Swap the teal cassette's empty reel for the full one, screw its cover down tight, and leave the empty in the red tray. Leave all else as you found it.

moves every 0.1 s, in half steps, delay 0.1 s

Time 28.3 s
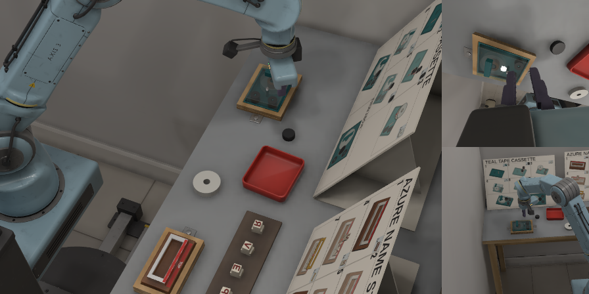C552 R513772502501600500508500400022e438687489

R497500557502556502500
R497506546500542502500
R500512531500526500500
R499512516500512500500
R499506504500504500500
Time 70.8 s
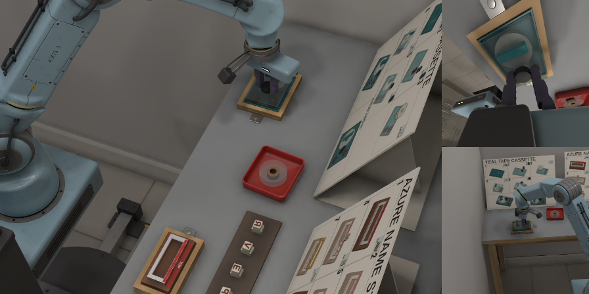C552 R505780507500600500574500432023e438686486

R511502504500614500500
R512502502502612500500
R512502500502614500500
R511502498500614500500
R509502496500612500500
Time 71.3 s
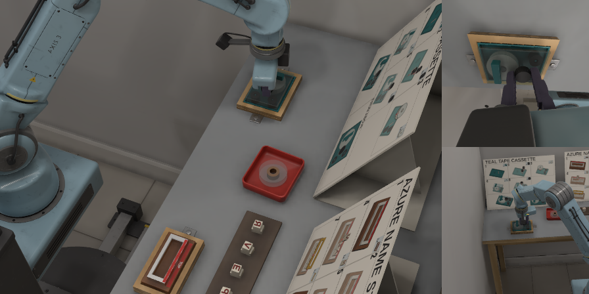C552 R508780508500600500475500403023e437688496

R509502494502612500500
R508502491502612500500
R506502489502614500500
R504502489502614500500
R502502488500614500500
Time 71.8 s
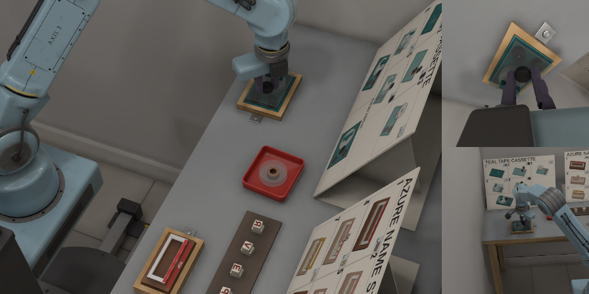C552 R510780506500600500403500475023e437692506

R498502489500614500500
R496502489502612500500
R494502491502614500500
R493504493500610500500
R491504494500612500500
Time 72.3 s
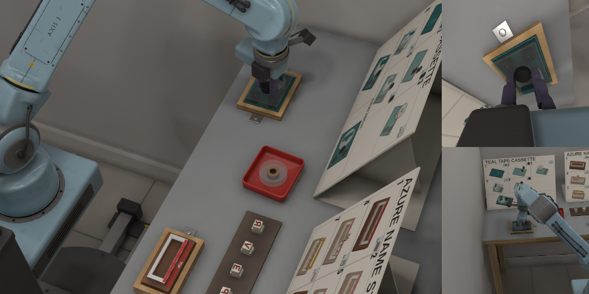C552 R509780503500600500432500574023e435697516

R491504496502612500500
R490504498502612500500
R490504500500614500500
R491504502500598500500
R493504503502576500500
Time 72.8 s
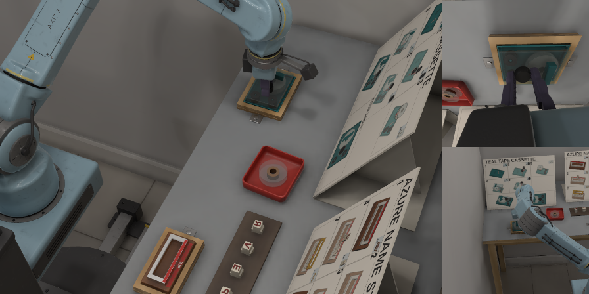C552 R507780502501600500530500595023e433706530

R496504501502546500500
R498504500500518502500
hold
hold
R500504500502498500510
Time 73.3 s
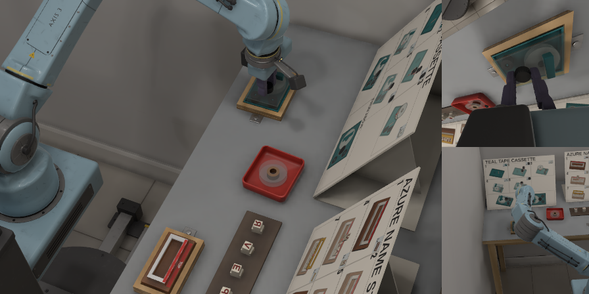C552 R506780503500600500556500583023e432710535

R500504500502498500509
hold
hold
R500500498500494500500
R501500494500482500500
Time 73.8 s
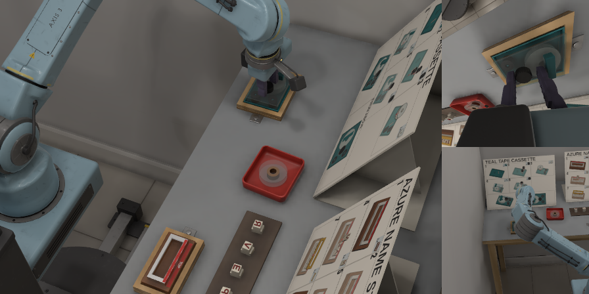C552 R506781503500600500556500583032e433710534

R501500492500460500500
R505500493498424500500
R513500496498396500500
R516498501500384500500
R516498503500384500500
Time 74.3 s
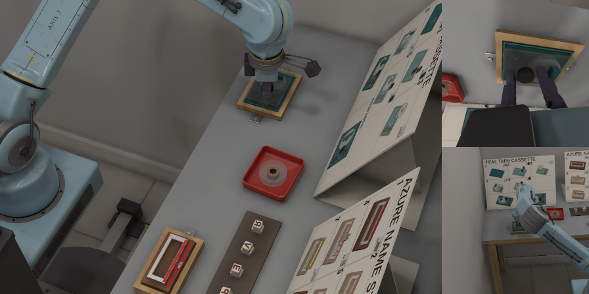C552 R508781501500600500494500600032e434704527

R513498507500384498500
R513500508500382498500
R508498510498384500500
R506498513498386500500
R503500515500384500500
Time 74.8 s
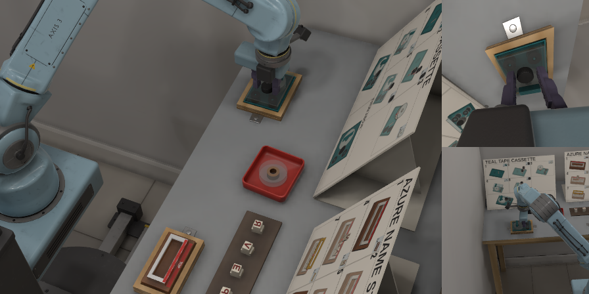C552 R511781504500600500408500539032e436696514

R501500514500384500500
R499500514498384500500
R495498513498386500500
R492500513500386500500
R488500510500386500500
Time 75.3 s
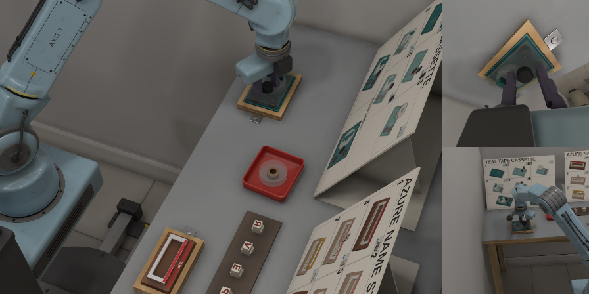C552 R510780507500600500423500436032e437691504

R486500508498384498500
R485500503498382498500
R486500501498382500500
R486500497498384500500
R485500495498382500500
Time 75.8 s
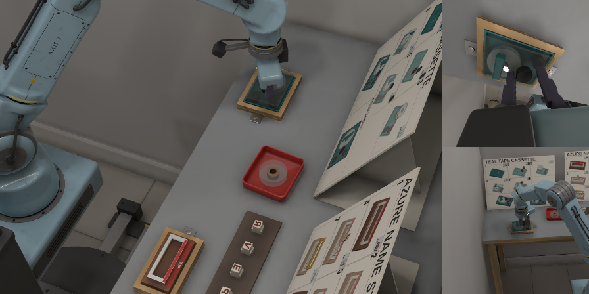C552 R507781509500600500523500403032e437687494

R487498492498386500500
R490500490498388500500
R492500488500386500500
R496500487500388502500
R499500486498390500500
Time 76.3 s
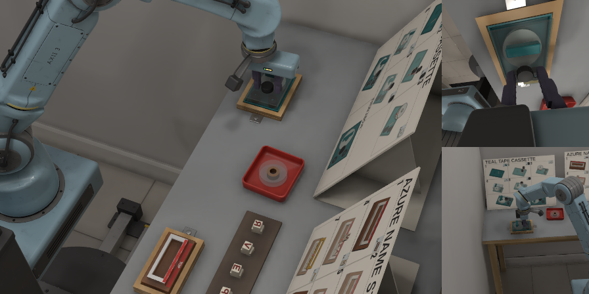C552 R504780506500600500597500475032e437685484

R501502486498390500500
R503500486498390500500e512504458
R508500487500392500500
R510500488500394500500
R510500492498392502500
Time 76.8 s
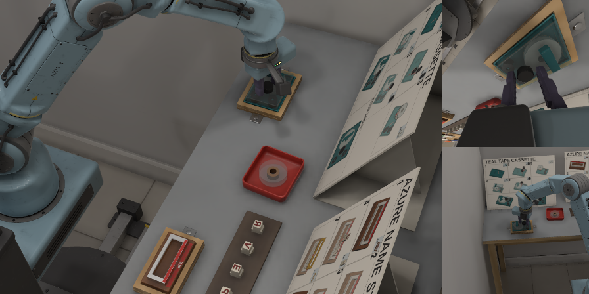C552 R505780502500600500571500571032e440686474

R511500494498396502500
R511500498500412500500
R507500503500440500500
R505500505500468500482
R504502503500488500500
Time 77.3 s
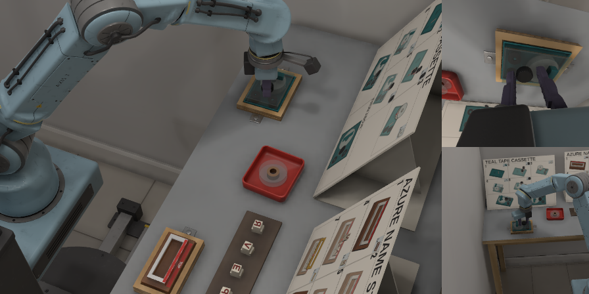C552 R507780502500600500501500600032e444689467

hold
R498500502500500500500
hold
R500500500
R500500500500514500500
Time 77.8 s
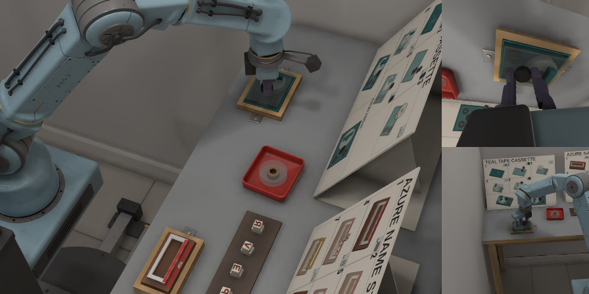C552 R507780502500600500498500600023e444689467

R496500499500540500500
R494500501502568500500
R491500504502590500500
R491500506502602500500
R493500507502606500500
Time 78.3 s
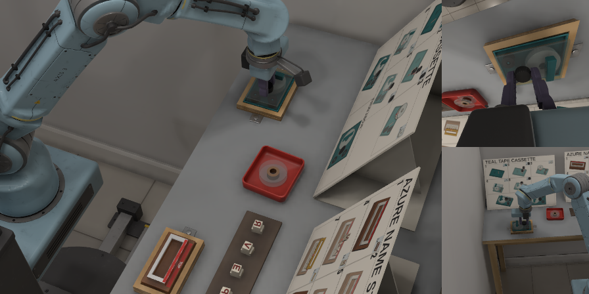C552 R506780503500600500552500585023e442688471

R494500509502608498500
R496500509500608498500
R496500509500606500500
R500500510502612500500
R502500511502614498500
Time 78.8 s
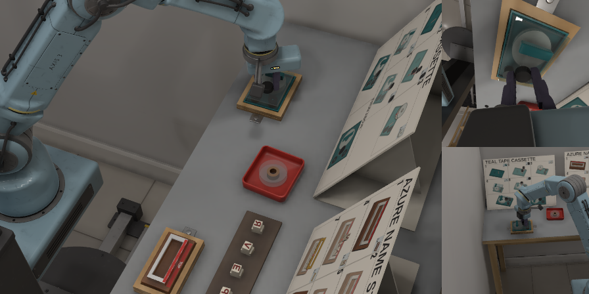C552 R504780505500600500600500500023e439686480

R504500511500612498500
R506500509500614500500
R509500508502612500500
R511500506502610500500
R511502504500612500500
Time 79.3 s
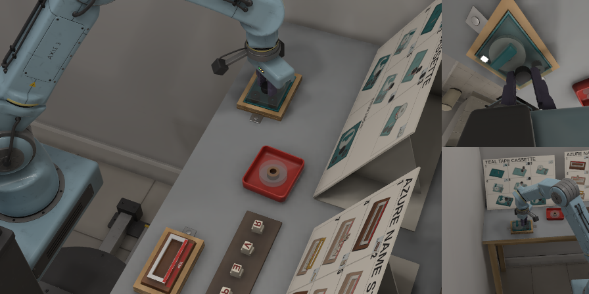C552 R506780508500600501548501412023e437686489

R512502500500614500500
R513500498502612500500
R511500496502612500500
R511502494500614500500
R510502492500616500500
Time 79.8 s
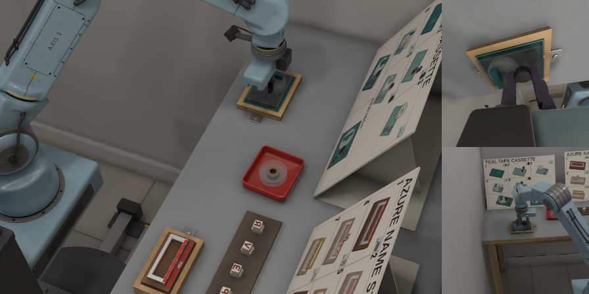C552 R509781508500600500446500416023e437689499

R508502489502614500500
R504502489502612500500
R502502488500614500500
R500502488500614500500
R496502489502612500500
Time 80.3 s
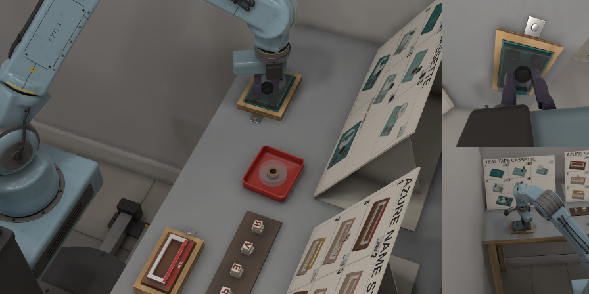C552 R510781505500600500400500508023e436693509

R494502489502612500500
R492502490500614500500
R491502492500614500500
R491504494502614500500e492526541
R489504496502616502500e494530544
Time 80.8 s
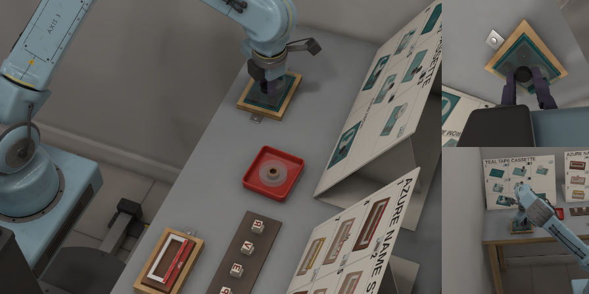C552 R509781502500600500458500591024e434699520

R488502500500614502500e493536548
R489502502500610500500
R491502502500588500500
R494502501500564500500
R498502502500534500500
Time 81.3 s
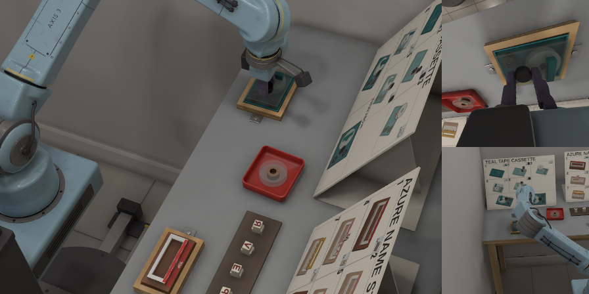C552 R506781502500600500547500588025e433707532

R500502502500512502500
R500502500
hold
R500502500500500500510
R500502500500500500508
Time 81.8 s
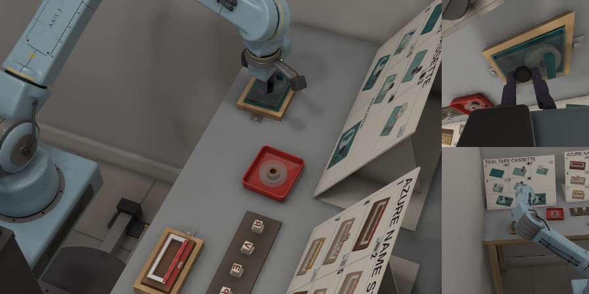C552 R506781503500600500556500583024e433710534

hold
hold
R500496500
R498488498
R497474495500500500540
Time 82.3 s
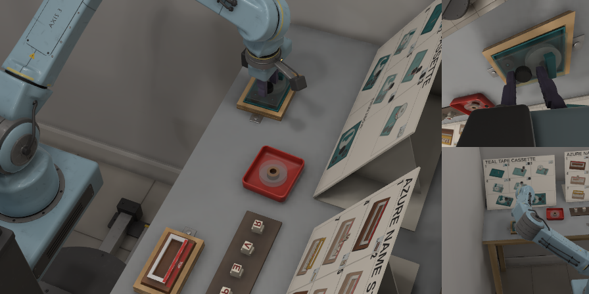C552 R506780503500600500556500583032e433710534

R498460498e492492500
R500450500e491496504
R500446500e491486496
R500446498
R502454500
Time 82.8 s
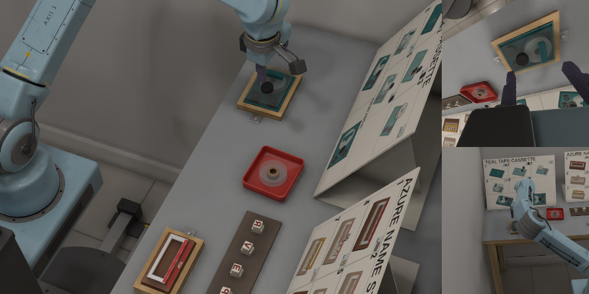C552 R505768502500600500555500583072e430707533

R502468502
R502484502
hold
hold
hold
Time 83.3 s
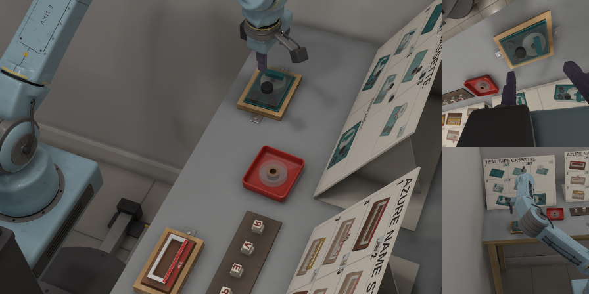C552 R506762503500600500556500583072e429703531

hold
hold
hold
hold
hold
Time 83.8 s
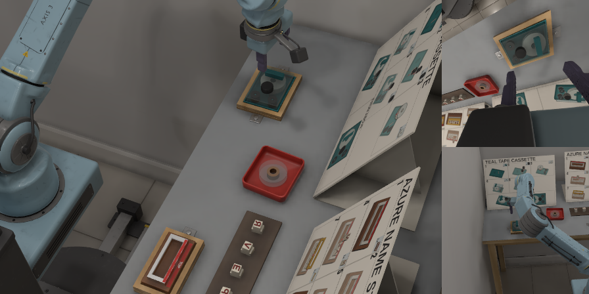C552 R506762503500600500556500583072e429703531

hold
hold
hold
hold
hold
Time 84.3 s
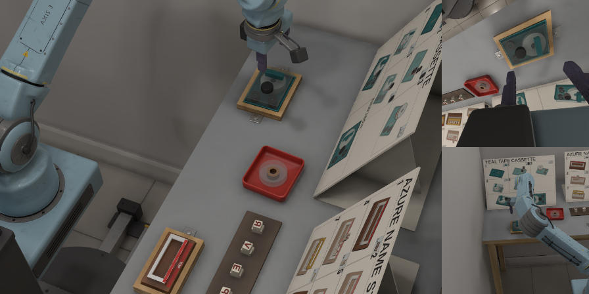C552 R506762503500600500556500583072e429703531

done
